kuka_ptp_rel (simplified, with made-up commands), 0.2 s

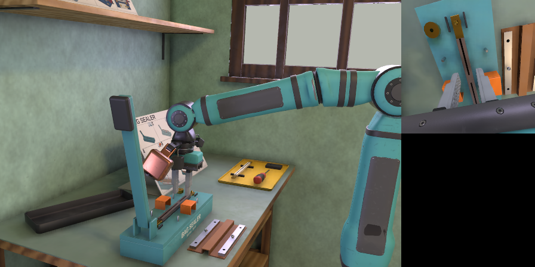R joints -25 -9 115 0 74 -83, 512 206 905, 1 0 -100, -95 -31 -1, 28. Camera -184 1004 1305, 61 -77 -21, -78 -63 3

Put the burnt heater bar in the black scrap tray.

PTP_REL {A1 0.01, A2 0.41, A3 1.22, A4 0.00, A5 -1.63, A6 0.00}
